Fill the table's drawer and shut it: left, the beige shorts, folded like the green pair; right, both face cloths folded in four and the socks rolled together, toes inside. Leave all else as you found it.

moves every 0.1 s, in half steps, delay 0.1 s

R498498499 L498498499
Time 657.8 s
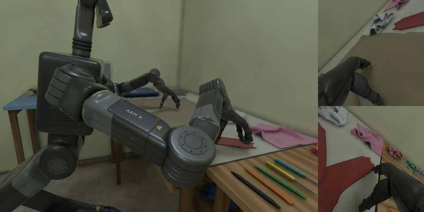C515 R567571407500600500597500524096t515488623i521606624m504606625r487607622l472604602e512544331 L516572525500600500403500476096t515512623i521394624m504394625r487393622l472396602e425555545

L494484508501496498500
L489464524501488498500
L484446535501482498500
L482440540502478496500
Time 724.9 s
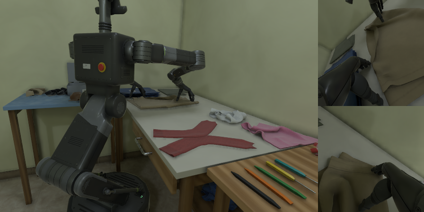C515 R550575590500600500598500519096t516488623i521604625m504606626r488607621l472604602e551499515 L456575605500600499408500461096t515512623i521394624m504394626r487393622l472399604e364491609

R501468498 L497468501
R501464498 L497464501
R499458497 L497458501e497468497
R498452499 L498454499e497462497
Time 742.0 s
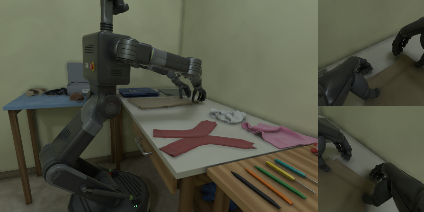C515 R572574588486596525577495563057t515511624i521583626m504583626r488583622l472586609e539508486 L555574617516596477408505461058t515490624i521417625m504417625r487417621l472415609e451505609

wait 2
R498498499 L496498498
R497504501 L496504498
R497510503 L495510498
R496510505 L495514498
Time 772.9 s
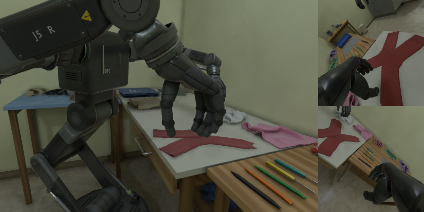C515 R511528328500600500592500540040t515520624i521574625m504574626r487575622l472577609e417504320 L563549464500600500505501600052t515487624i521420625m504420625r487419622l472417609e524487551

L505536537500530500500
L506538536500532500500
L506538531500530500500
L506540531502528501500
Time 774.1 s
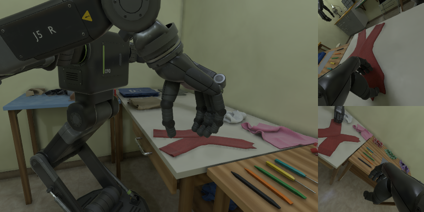C515 R511528328500600500591500540040t515520624i521574625m504574626r487575622l472577609e416504320 L566575480500600500551500586052t515487624i521420625m504420625r487419622l472417609e527501545

L499498502
L499500502
L499504502
L498504499
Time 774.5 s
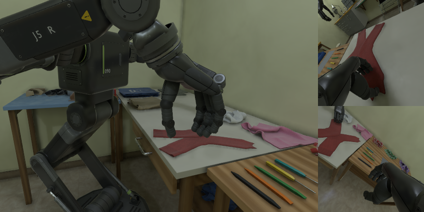C515 R511528328500600500592500540040t515520624i521574625m504574626r487575622l472577609e417504320 L566575480500600500551500586052t515487624i521420625m504420625r487419622l472417609e527501545

L498504499
L499504502
L499506502
L499506502
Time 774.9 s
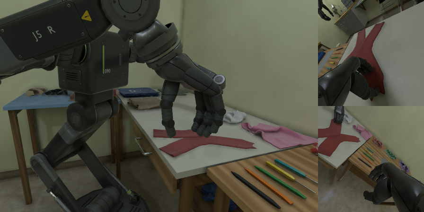C515 R511528328500600500592500540040t515520624i521574625m504574626r487575622l472577609e416504320 L566577480500600500551500586052t515487624i521420625m504420625r487419622l472417609e527501545

L497506501
L499504502
L499506502i500500501m500499501
hold
hold
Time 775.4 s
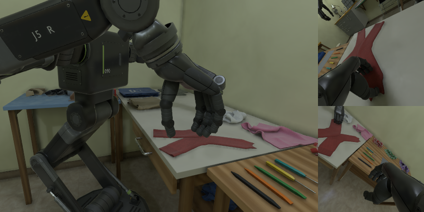C515 R510528328500600500592500540040t515520624i521574625m504574626r487575622l472577609e417504320 L566577480500600500551500586051t515487624i521420625m504421625r487419622l472417609e527502544

Lt500495500i500505500m500504500r500505500l500504500
L498504504m500505500
L499504502t500495500i500505500r500505500l500504500
L497504501t500496500i500505500m500505500r500505500l500504500
L497506501t500496500i500505500m500504500r500505500l500504500
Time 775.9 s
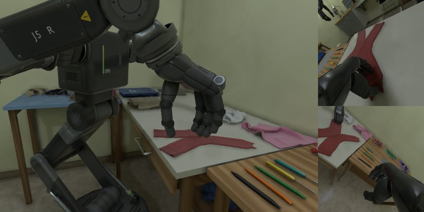C515 R510528328500600500592500540040t515520624i521574625m504574626r487575622l472577609e417504320 L566577479500600499551501586043t515482624i521424626m504425625r487424622l472421609e527502544

L497506501t500496500i500505500m500504500r500505500l500505500
L497504501t500496500i500505500m500504500r500505500l500505500
L496506500t500496500i500505500m500504500r500505500l500505500
L496506500t500496500i500505500m500504500r500505500l500505500
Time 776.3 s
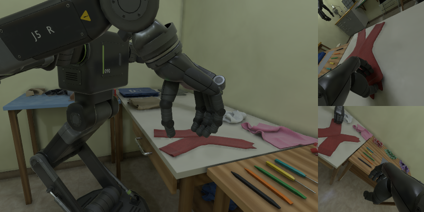C515 R510528328500600500592500540040t515520624i521574625m504574626r487575622l472577609e417504320 L565577479500600499551501586034t515478624i521429625m504430625r487431622l472427609e527502544

L496504500t500496500i500505500m500504500r500505500l500505500
L497506501t500496500i500505500m500504500r500505500l500505500
L497506501t500496500i500505500m500504500r500505500l500506500
L496506500t500495500i500505500m500504500r500505500l500506500
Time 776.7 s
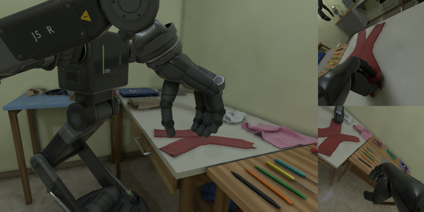C515 R510528328500600500592500540040t515520624i521574625m504574626r487575622l472577609e417504320 L565577478500600500551500586024t515473624i521434625m504435625r487437622l472433609e527502544

L496504500t500495500i500505500m500504501r500505500l501506500
L496506500t500495500i500505500m500504501r500505500l501506500
L497506501t500495500i500505500m500505500r500505500l500506500
L497506501t500495500i500505500m500505500r500506500l500506500
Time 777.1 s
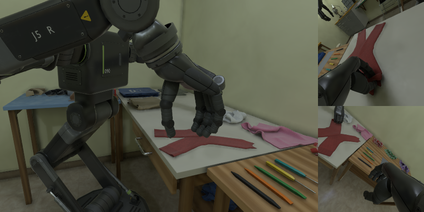C515 R510528328500600500592500540040t515520624i521574625m504574626r487575622l472577609e417504320 L564577477500600500551500586012t515468624i521440625m504440625r487444622l473441609e527502544

L497506501t500495500i500505500m500505500r500506500l500506500
L496506500t500495500i500505500m500505500r500506500l500506500
L496506500t500494500i500506500m500505500
L496506500t500493499i500506499m500505500
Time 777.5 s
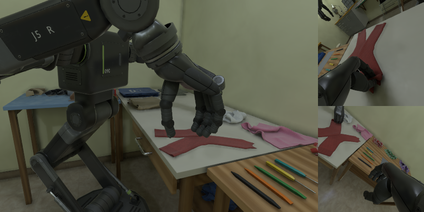C515 R510528328500600500592500540040t515520624i521574625m504574626r487575622l472577609e417504320 L564577476500600500551500586002t515464625i521446626m504446625r487451622l472449610e527502544

L496506498t500496499i500506499m500505500
Lt500493498i500503499m500501499
L497506501t501480494i499509497m500504498
Lt503467487i498514494m500506496
